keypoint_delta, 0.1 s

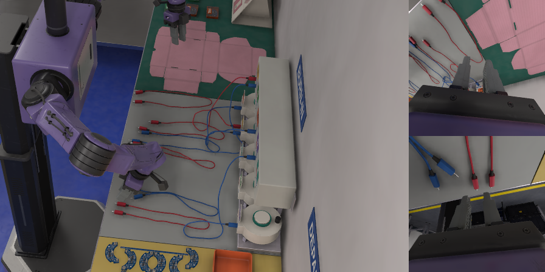R -127 1465 1216, -41 91 5, -12 0 -99, 26. L 23 1297 1844, 13 98 -12, 69 0 72, 27. Base. Camera 2329, 6 70 71, 100 -9 0

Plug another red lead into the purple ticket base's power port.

R503505499494496497495497506 L500500500500501500500500500
